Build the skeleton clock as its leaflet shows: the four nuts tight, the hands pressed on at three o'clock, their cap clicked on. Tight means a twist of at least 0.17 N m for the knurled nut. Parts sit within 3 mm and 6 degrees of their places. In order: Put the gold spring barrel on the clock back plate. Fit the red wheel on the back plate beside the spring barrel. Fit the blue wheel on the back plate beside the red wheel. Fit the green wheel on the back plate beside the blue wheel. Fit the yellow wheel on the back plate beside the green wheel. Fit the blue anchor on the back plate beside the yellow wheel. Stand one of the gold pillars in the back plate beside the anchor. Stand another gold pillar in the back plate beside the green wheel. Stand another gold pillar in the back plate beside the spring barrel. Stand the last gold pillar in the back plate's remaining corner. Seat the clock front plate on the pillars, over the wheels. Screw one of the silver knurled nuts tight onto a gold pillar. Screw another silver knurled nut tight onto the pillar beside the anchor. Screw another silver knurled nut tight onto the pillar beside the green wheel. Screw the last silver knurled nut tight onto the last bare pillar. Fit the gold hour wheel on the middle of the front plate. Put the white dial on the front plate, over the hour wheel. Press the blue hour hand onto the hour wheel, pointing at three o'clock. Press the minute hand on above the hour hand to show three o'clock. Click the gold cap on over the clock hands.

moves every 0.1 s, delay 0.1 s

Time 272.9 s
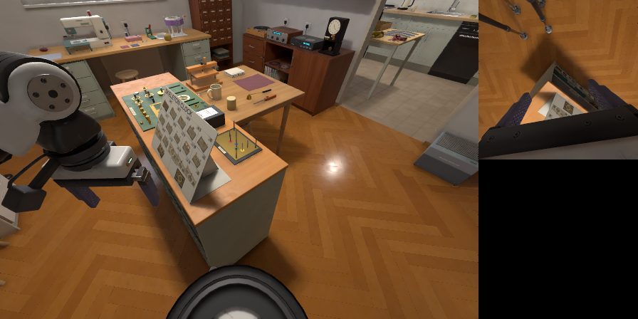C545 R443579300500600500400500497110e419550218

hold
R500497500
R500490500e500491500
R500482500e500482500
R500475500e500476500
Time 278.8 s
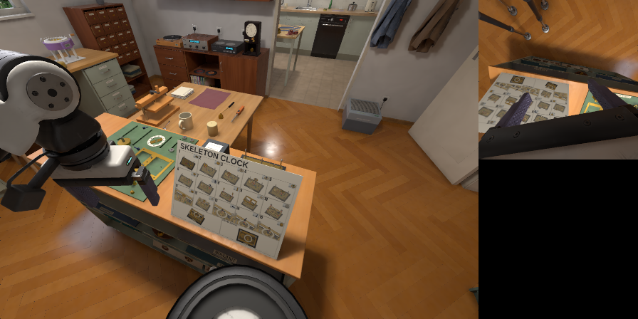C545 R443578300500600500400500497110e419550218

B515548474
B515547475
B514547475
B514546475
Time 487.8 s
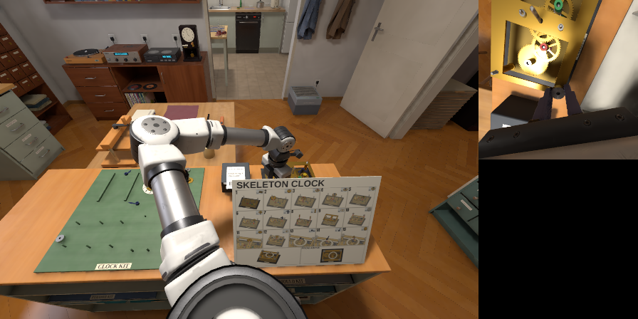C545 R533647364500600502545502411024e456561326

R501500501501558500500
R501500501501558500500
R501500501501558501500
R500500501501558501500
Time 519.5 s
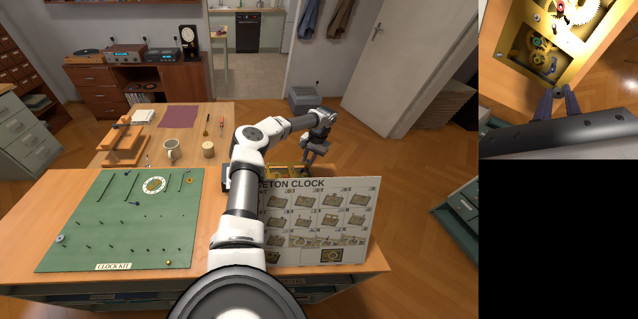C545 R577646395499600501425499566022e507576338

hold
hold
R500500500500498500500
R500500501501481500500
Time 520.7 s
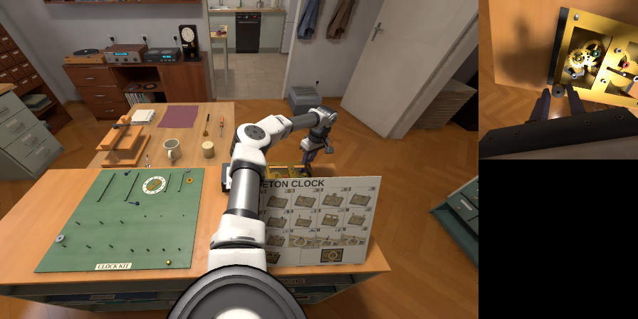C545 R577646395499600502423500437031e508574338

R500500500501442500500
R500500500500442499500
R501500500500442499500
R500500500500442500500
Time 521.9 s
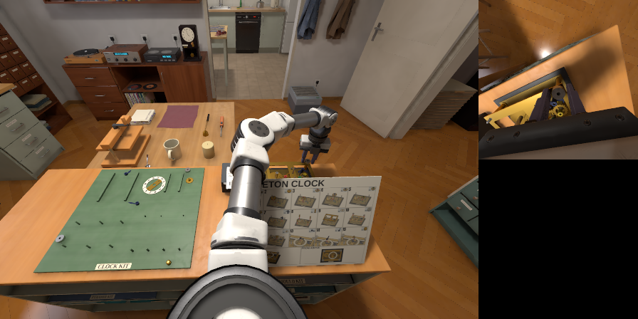C545 R577646395499600502600501491031e508570338

R500500500501443500500
R500500500500443500500
R500500500500442500500
R500500500500442500500
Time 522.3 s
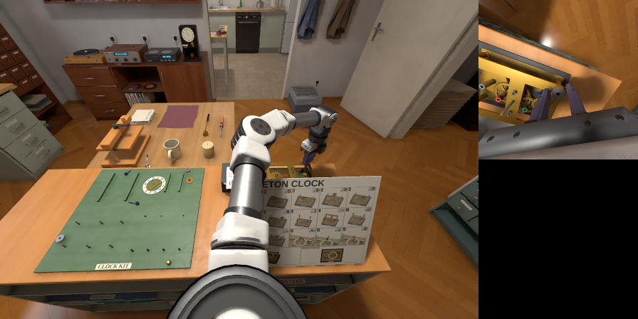C545 R577646395499600502575499566031e509569338

R500500500500442500500e503491498
R500500500500442500500
R500500500501444500500
R500500499500461500500
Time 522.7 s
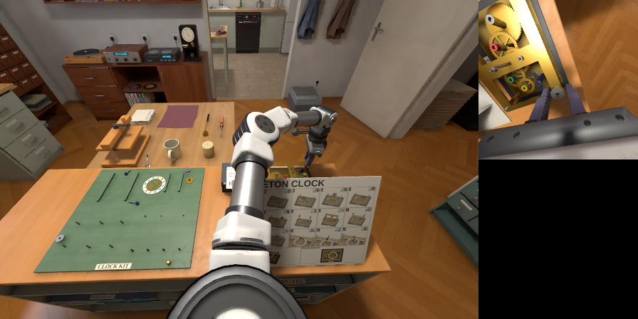C545 R577646395499600502502498600031e510565337

R500500500500483500500
R500500500
hold
R500500500500500500485
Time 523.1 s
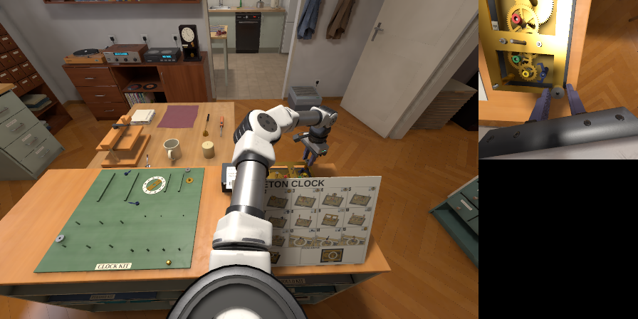C545 R577646395499600502467498594031e511564337

hold
hold
hold
R499500501500502500500
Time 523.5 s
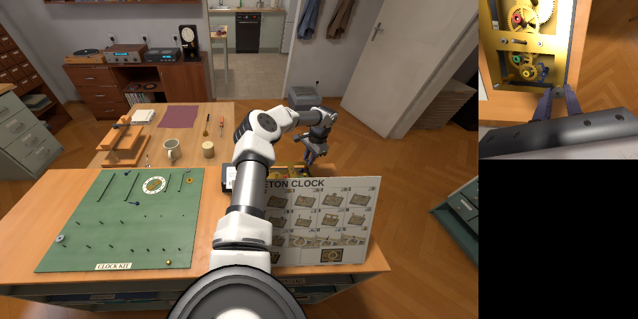C545 R577646395499600502467498594024e511564337

R499500501500519500500
R500500501500540500500
R500500501500554500490
R500500501500558500500
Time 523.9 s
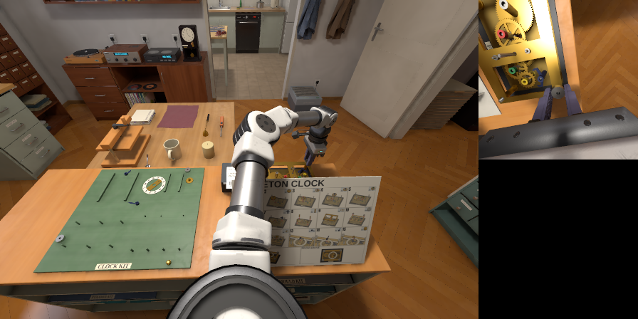C545 R577646395499600502503498600024e510565337

R499500501500558500500
R499500501500558500500
R500500501500558500500
R500500501500558500500
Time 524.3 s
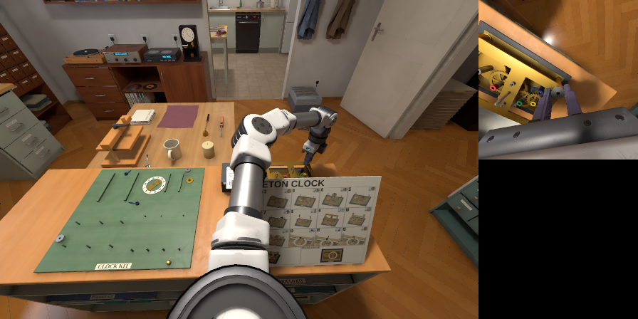C545 R577646395499600502575499566024e509568338

R500500501500558500500
R500500502500558500500
R500500502500558500500
R500500502500559500500
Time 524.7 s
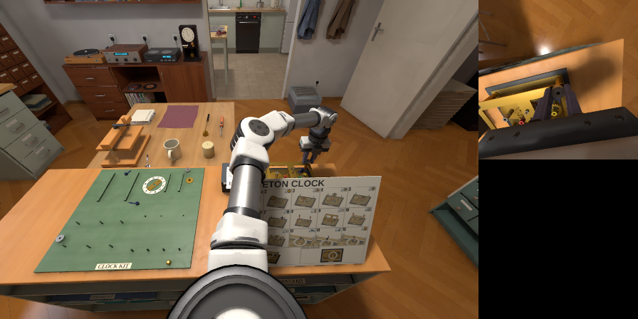C545 R577646395500600502600501491024e508570338

R500500502500559500500
R500500502500558500500
R500500502500558500500
R500500502500558500500
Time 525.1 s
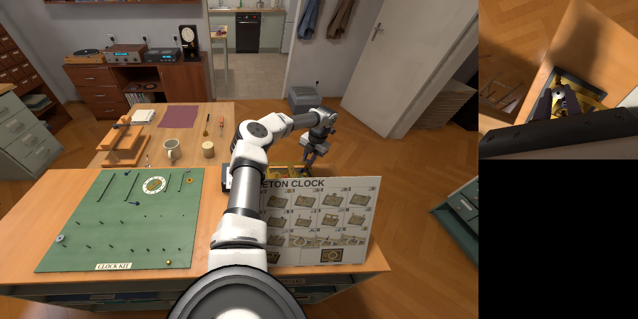C545 R577646395499600501561502421024e508572338

R500500501500558500500
R500500501500558500500
R500500501500559500500
R500500501500559500500
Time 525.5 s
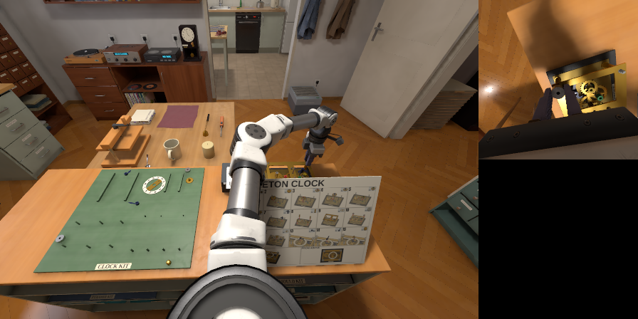C545 R577646395499600502473501404024e507573338

R500500501500558500500
R500500501500558500500
R500500501500558500500
R500500501500558500500
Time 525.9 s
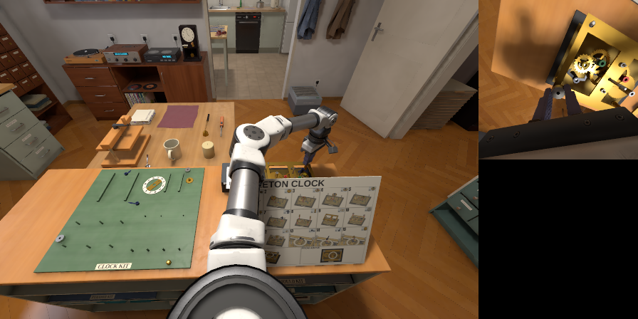C545 R577646395499600502416501445024e507574338

R500500501499558500500
R500500501500558501500
R500500501500559501500
R500500501500557500500
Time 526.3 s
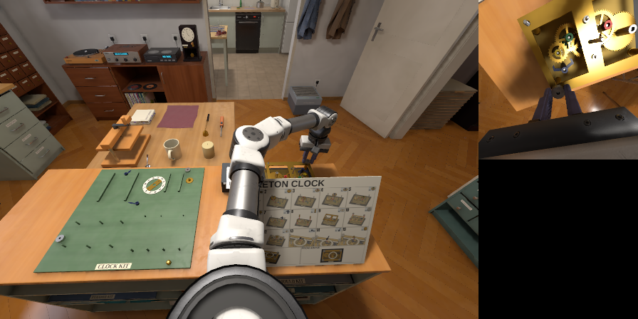C545 R577646395499600502406499534024e507576338

R500500501500540500500
R500500501500518500500
hold
hold
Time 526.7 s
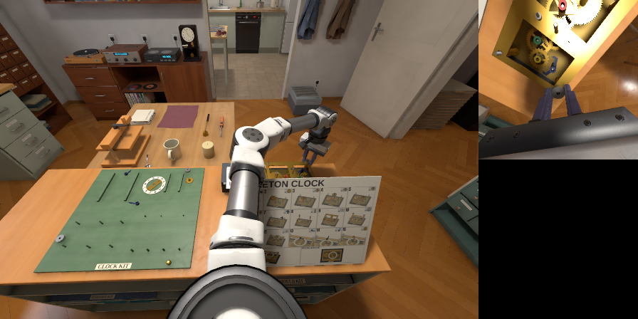C545 R577646395499600501423499564024e507576338

R500500501501500500510
R500500501501500500507
hold
hold
R500499500500498500500
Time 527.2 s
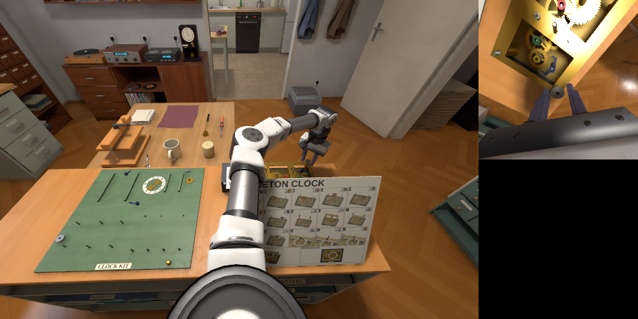C545 R577646395499600502423498564031e507576338

R500499500500482500500
R500500500500460500500
R500500500500446500500
R500500500500442500500
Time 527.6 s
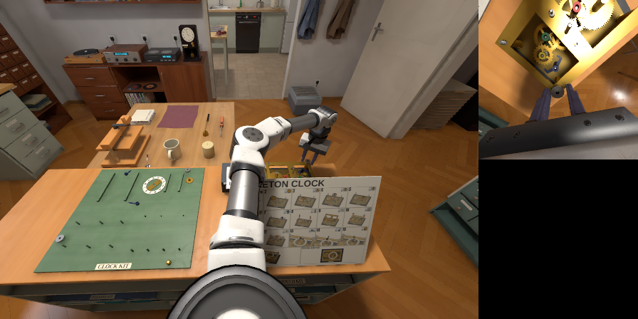C545 R577646395499600502409498542031e507576338

R500500500500442500500
R500501500500443500500
R500500500501443499500
R500500500501442499500
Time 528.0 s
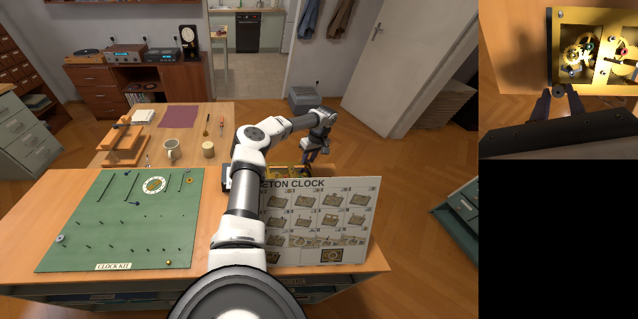C545 R577646395499600502407500462031e507575338

R500500500500442500500e501494499
R500500500500442500500
R500500500500442500500
R500500499500442499500
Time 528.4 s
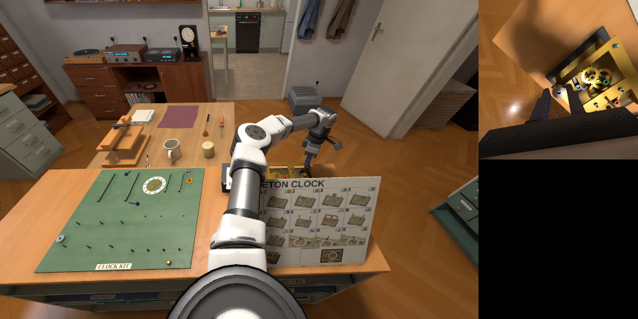C545 R577647395499600502465502406031e508574338

R500500500500443500500
R500500500500443500500
R500500500500442500500
R500500500501442500500
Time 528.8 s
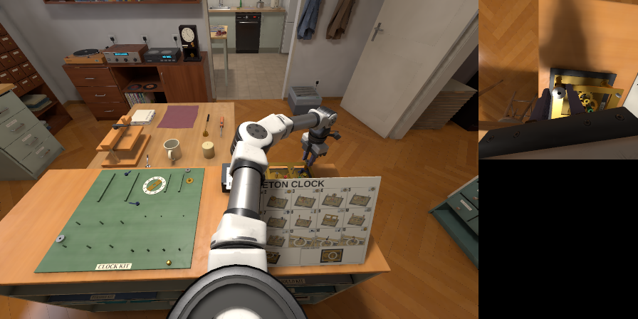C545 R577647395499600502544502410031e508573338

R500500500501442500500
R500500500500442500500
R500500500500442500500
R501500500500443500500
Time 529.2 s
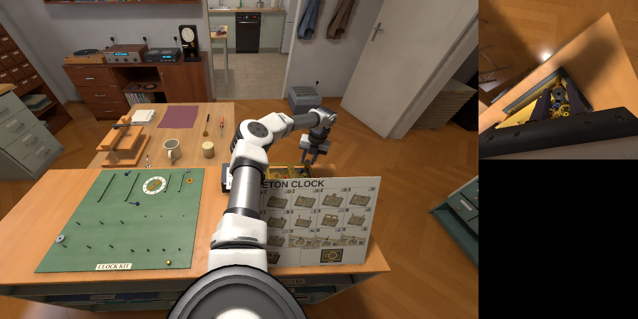C545 R576647395499600502598501482031e508571338

R500500500501443500500
R499500500501442500500
R500500500500442500500
R500500500500442500500
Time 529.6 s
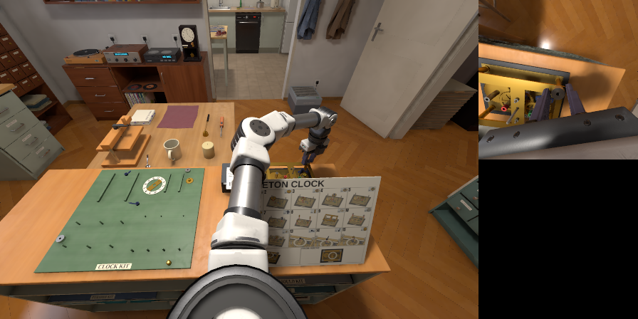C545 R577647395499600502580499560031e509569338

R500500500500442500500
R500500499500442500500
R500500500500443500500
R500500500501444500500e504492499
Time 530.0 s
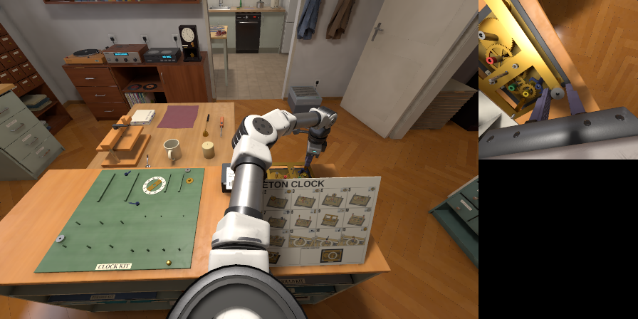C545 R577647395499600502521499598031e510568338

R500500500501461500500
R500500499500483500500
hold
hold
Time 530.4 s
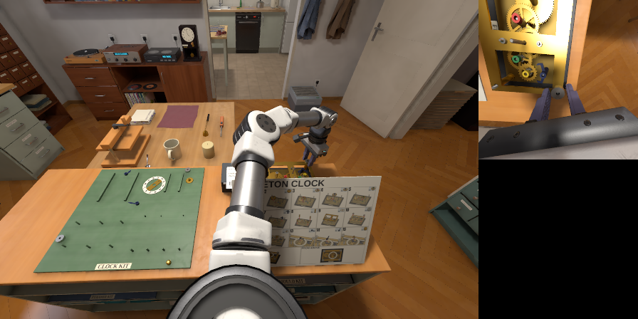C545 R577646395499600502466498594031e510565337

R501500500500500500485
hold
R500500500
hold
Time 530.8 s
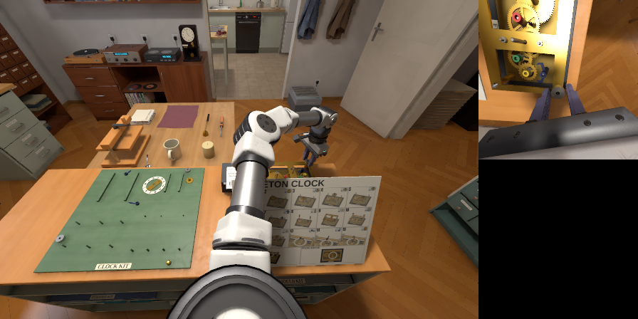C545 R577646395499600502466498594029e511565337

hold
hold
R499500501500501500500
R499500501500518500500
R499500501500540500500
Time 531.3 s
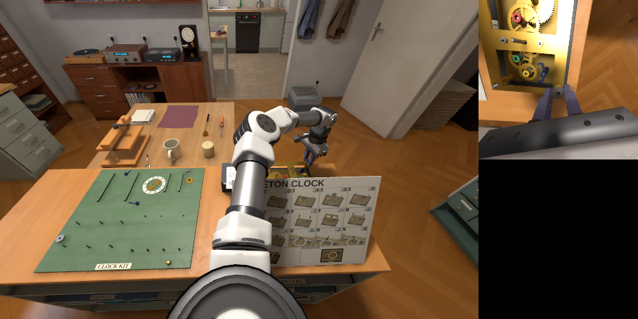C545 R577646395499600502474498597024e510565337

R499500501500554500500
R499500501500558500500
R499500501500559500500
R499500501500559500500
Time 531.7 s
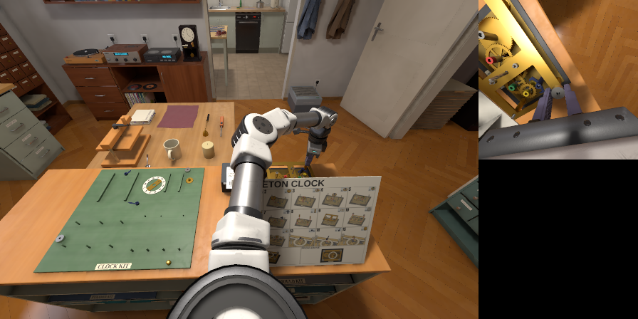C545 R577646395500600502541498591024e509567338

R499500501500559500500
R499500502500558501500
R499500502500558501500
R500500502500558500500
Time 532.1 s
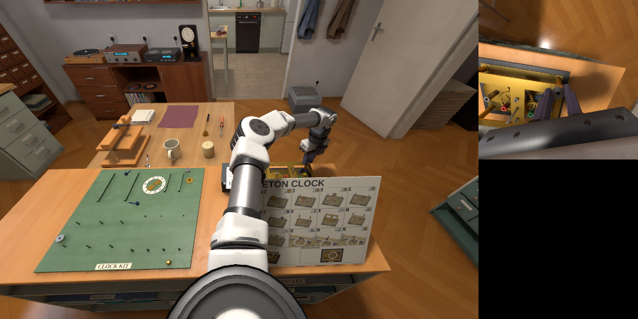C545 R577646395499600502595500532024e508569338

R500500502500559500500
R500500502500559500500
R500500502500559500500
R500500502500558500500
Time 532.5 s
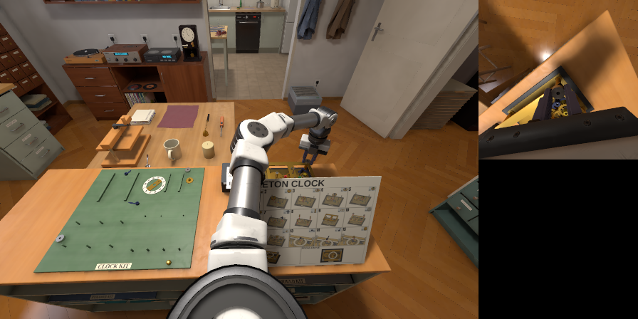C545 R577647395499600501588501452024e508571338

R500499502500558500500
R500499502500559500500
R500499502500559500500
R500499502500558499500
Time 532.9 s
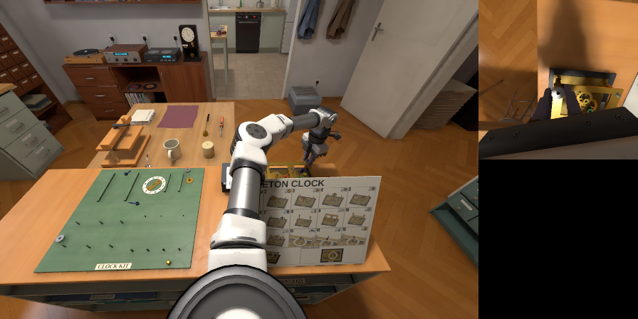C545 R576647395499600502524502403024e508573338

R500499501500558499500
R500499501500559500500
R500499501500559500500
R500499501500558500500
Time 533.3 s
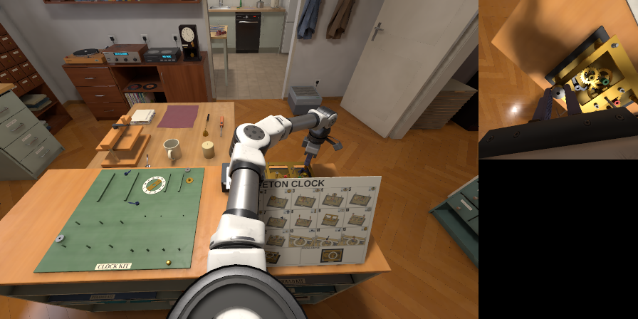C545 R577647395499600502437501423024e507575338

R500499501500558500500
R500499501500558500500
R500499501500558500500
R500499501500558500500
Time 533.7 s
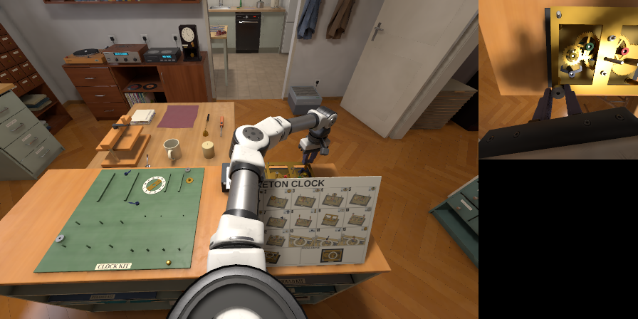C545 R577647395500600502401500484024e507575338

R500499501500558500500
R500499501500556500500
R500499501500539500500
R500499501501517500500
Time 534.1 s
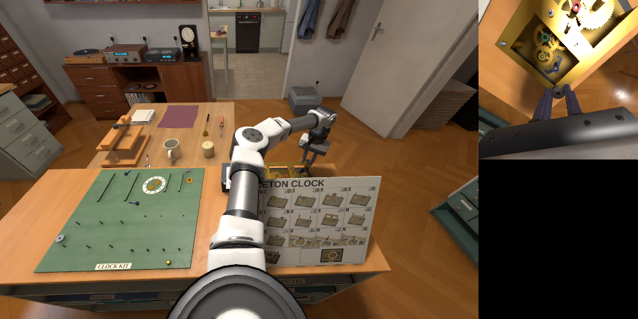C545 R577647395500600501421499562024e507577338

R500499501501504500500
hold
hold
R499499501500500500510
R499499501500500500507
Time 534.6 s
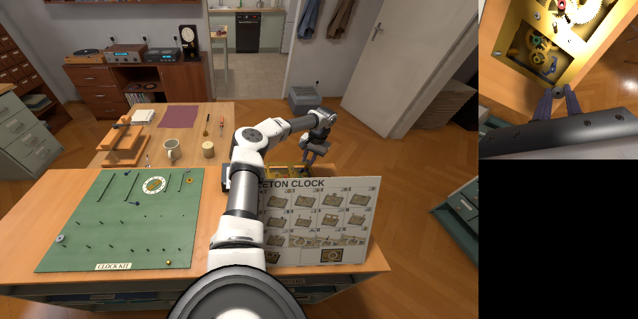C545 R577647395500600502424499565024e506577338

hold
hold
R500500500500498500500
R501501500500481500500
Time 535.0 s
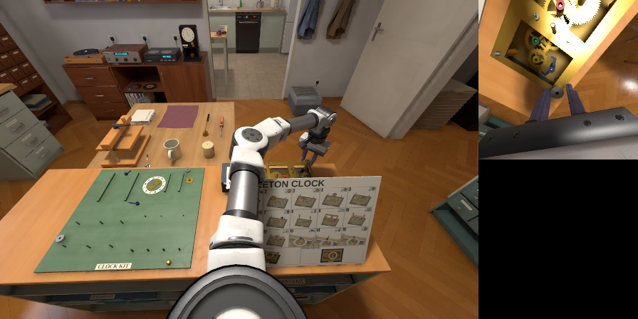C545 R576646395500600502423499564031e506577338

R501501500500459500500
R500500500500446500500
R500499500500443500500
R500500500500442500500
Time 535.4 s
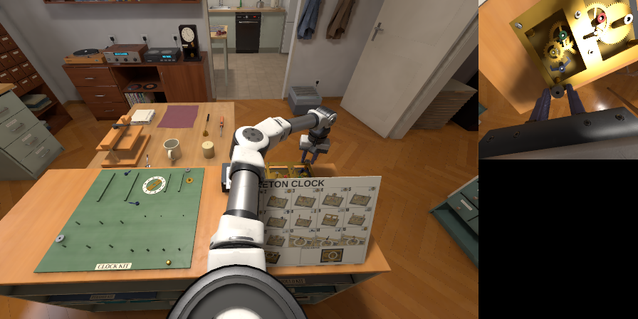C545 R577647395500600502401499513031e507576338

R500501500500442500500
R500501500500442500500
R500500499500443500500e502493500
R500500499500443500500
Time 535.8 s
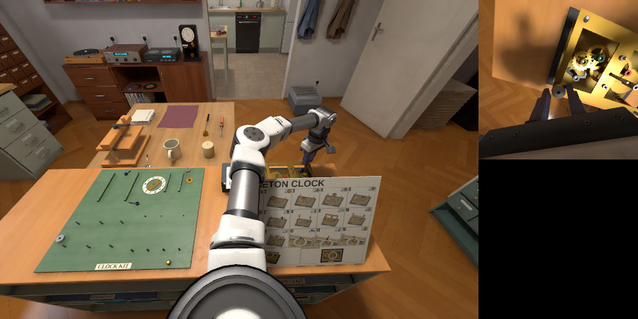C545 R577647395499600502423501436031e507575338

R500499500501442500500
R500500500501442500500
R500500500500442500500
R500500500500442500500
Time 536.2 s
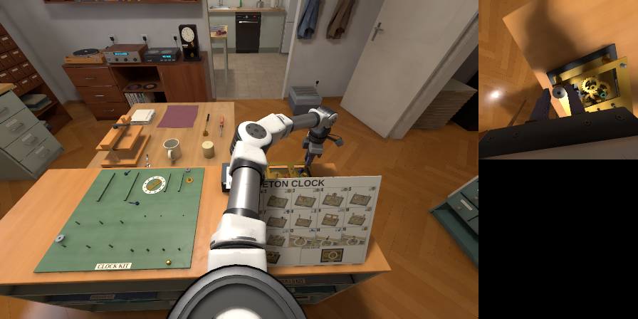C545 R576646395499600502505502400031e508573338

R500500500500442500500
R500500500501443500500
R500500500501443500500
R500500500501442499500
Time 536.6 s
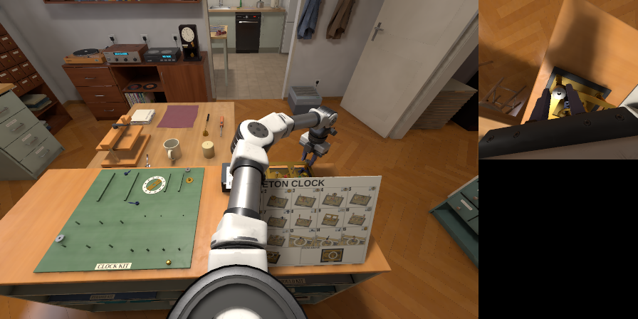C545 R576646395499600502569502428031e508572338

R501500500500442499500
R500500500500442500500
R500500499500442500500
R500500500500442500500
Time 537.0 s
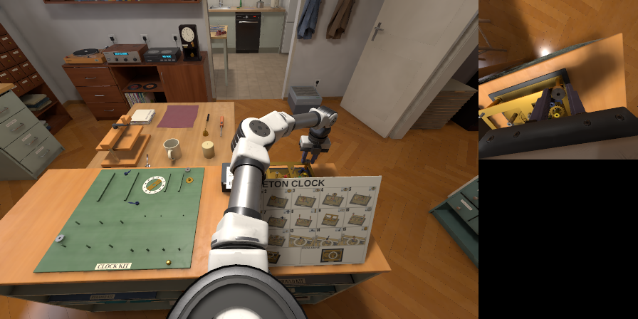C545 R577646395499600502599501513031e509570338

R500500500500443500500
R500500500500443500500
R500500500501442500500
R499500500501442500500
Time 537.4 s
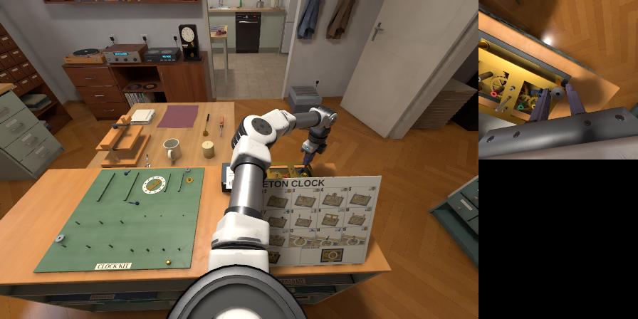C545 R577646395500600502567499575031e509568338

R500500500500442500500
R500500500500442500500
R500500500500444500500
R500500499500461500500
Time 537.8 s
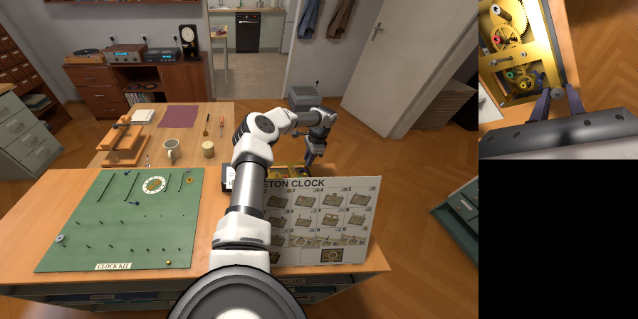C545 R577646395499600502490498599031e510566337

R500500500500483500500
hold
R500500500500500500500
hold
R500500500500500500485
hold
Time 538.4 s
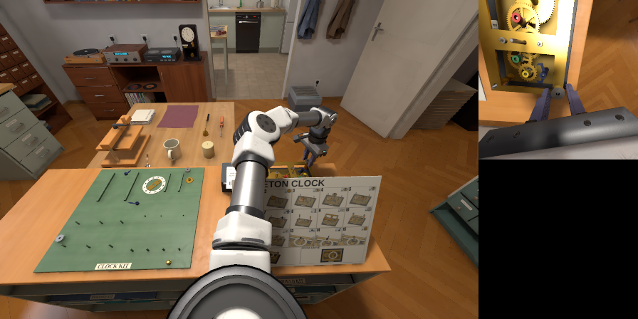C545 R577646395499600502466498594031e511565337

hold
hold
hold
hold
R500500501500502500500
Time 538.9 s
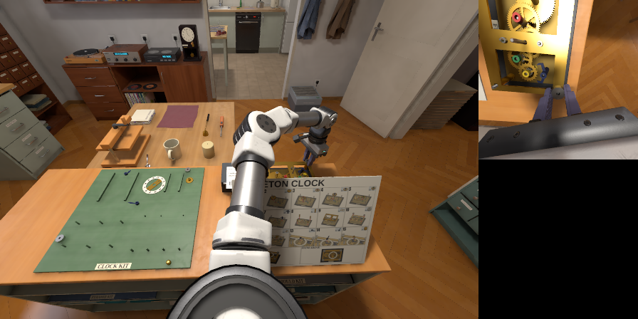C545 R577646395499600502466498594023e511565337

R500500501500518500490
R500500501500540500500
R500500501500554500500
R500500501500558500500
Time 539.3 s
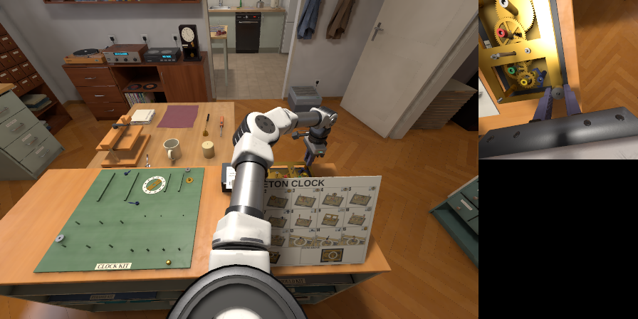C545 R577646395499600502501498600022e510566337

R500500501500559500500
R500500501500559500500
R500499501500558500500
R500499501499558500500
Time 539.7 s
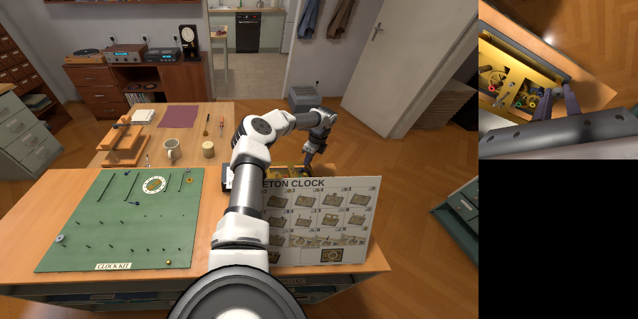C545 R577647395499600502574499567022e509568338

R500499501499558500500
R500499501500559500500
R500499501500559500500
R500499501500559500500
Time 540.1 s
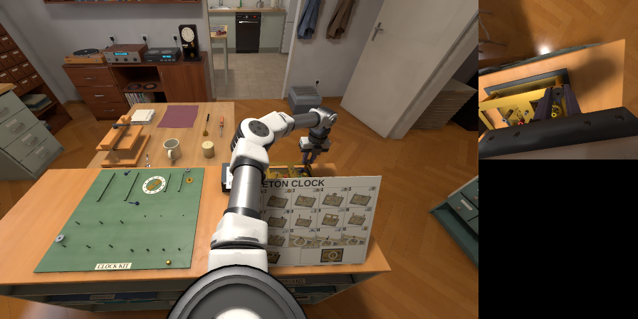C545 R577647395499600502600501491022e508570338

R500499501500558500500
R500499501500558500500
R500499501500558500500
R500499501500559500500
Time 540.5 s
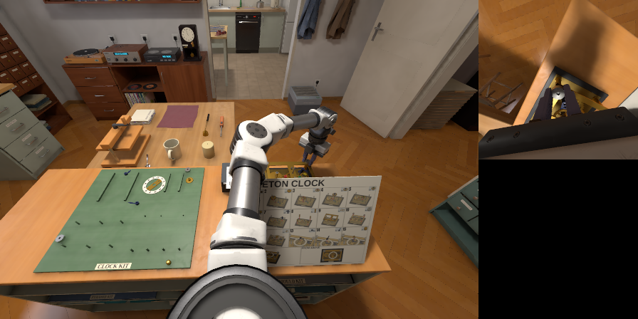C545 R577647395499600502561502421022e508572338

R500499501500559500500
R500499501500559500500
R500499501500558500500
R500499501500558500500
